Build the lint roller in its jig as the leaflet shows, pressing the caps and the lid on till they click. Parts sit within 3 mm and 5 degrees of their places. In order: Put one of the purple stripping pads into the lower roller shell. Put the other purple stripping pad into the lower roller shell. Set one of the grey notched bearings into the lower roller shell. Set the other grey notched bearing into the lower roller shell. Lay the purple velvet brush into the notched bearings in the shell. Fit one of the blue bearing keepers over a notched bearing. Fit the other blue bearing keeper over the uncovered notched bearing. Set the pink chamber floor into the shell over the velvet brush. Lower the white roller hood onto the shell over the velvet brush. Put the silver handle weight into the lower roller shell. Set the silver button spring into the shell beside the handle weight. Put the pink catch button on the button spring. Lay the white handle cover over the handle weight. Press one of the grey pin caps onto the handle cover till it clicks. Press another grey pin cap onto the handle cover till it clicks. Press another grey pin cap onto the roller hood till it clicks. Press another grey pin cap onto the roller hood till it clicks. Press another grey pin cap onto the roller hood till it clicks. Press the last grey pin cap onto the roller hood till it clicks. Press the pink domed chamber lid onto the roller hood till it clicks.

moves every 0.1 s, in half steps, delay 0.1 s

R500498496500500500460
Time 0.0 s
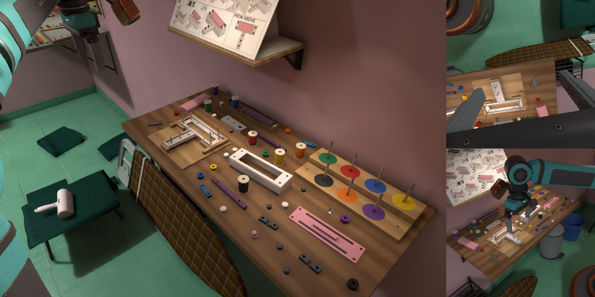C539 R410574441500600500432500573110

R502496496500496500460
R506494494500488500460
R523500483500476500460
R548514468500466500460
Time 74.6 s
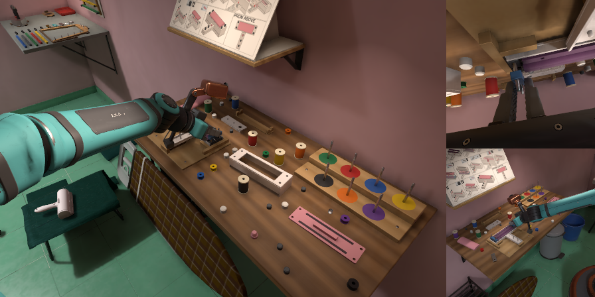C539 R492634442559563550435500576013

R500512498
hold
hold
hold
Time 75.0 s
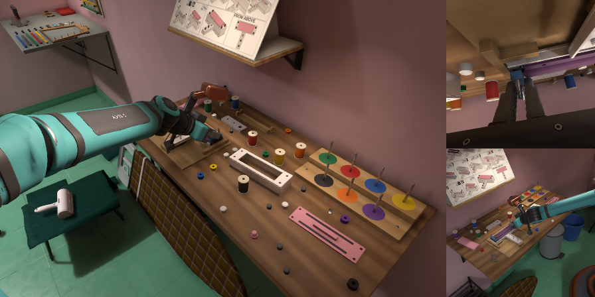C539 R492636442559563550435500576013

hold
R500498498500500500510
R500498498500500500506
hold
hold
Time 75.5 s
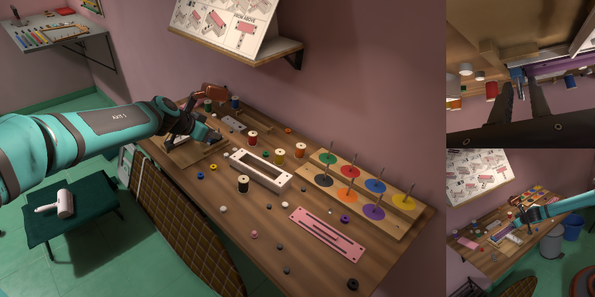C539 R492636442559563550435500576019

R498490498500498500500
R500480496500496502500
R502462494498490502500
R505446488498482504500
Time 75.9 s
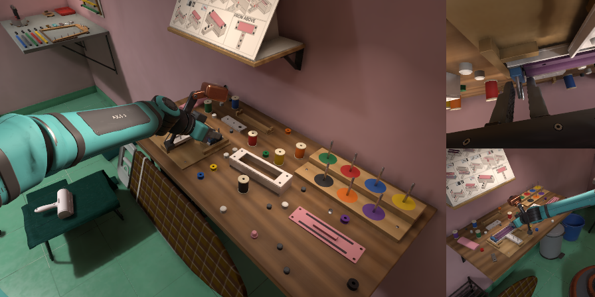C539 R492636442558564551434500575019

R511432479498474504509
R518422467498466504500
R526418455498462502500
R535430444498460502500
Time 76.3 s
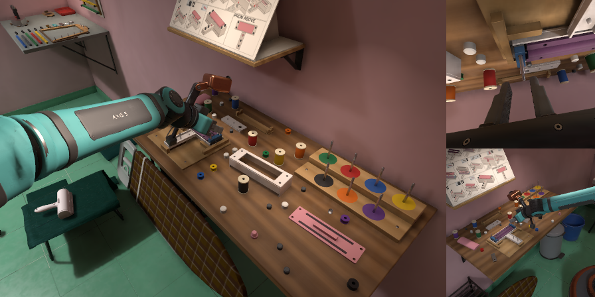C539 R493627439551566555427500568028

R539448434498460500500
R546468424498460502500
R550490416498462502500
R555506409498462502500
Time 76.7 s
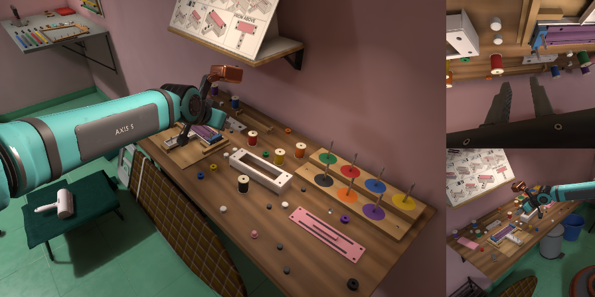C539 R499619430538567563414500552028

R561522403498460502500
R569532393496458502500
R578534388496454502500
R586530384494452500500
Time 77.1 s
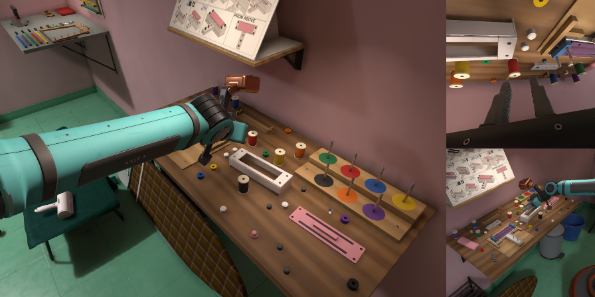C539 R508621416524569568406500533028

R590524384494448500500
R594518386492446500500
R596514389492446500500
R596514391490446500500
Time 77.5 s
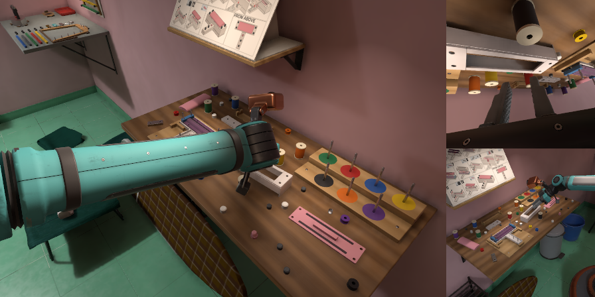C539 R521626399506571570400500509028

R596516391490444500500
R594520388488444499500
R596524385488444499500
R596524383488446497500
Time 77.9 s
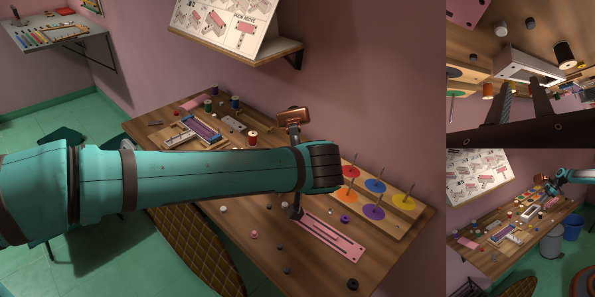C539 R535628383487574566402501480028

R596524379490446498500
R598522379490446496500
R590522388490446496500
R577522406490448496500
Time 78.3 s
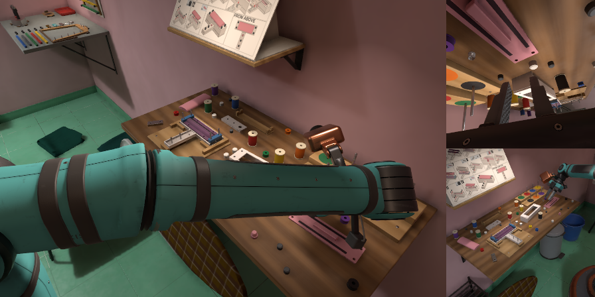C539 R550632365471577557411501454028

R555520433490454496500
R532518460492462496500
R513512481492474498500
hold
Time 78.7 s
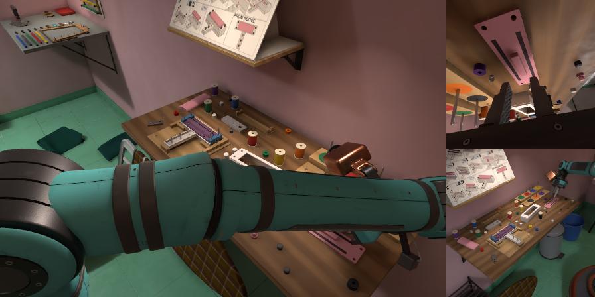C539 R561635353461580546425501434028

R498502498
hold
hold
hold
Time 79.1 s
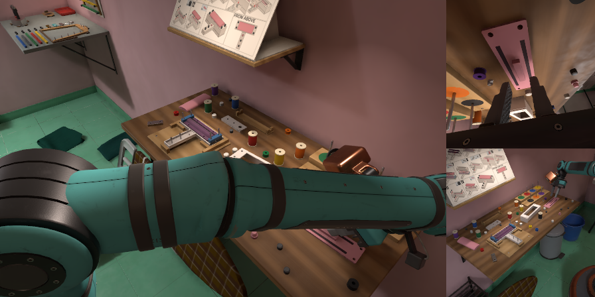C539 R561636352458581541429500429028

hold
hold
hold
R496498502
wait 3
R496500502
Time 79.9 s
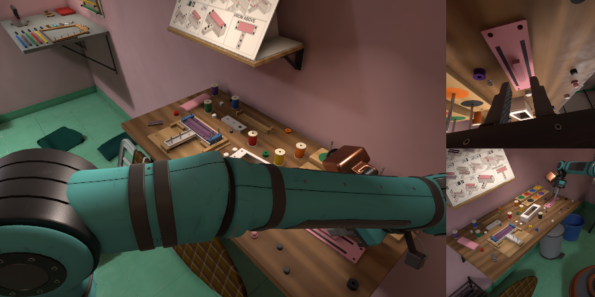C539 R561636352458581541429499429028

R490514509
R481530517502500498500
R477538521
R477536521
R481526515
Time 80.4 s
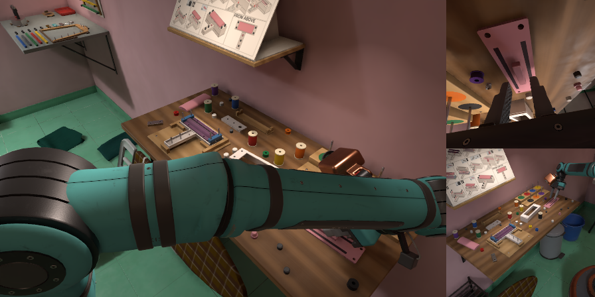C539 R559640354458581541429500429028

R488516509
R492506506
hold
hold
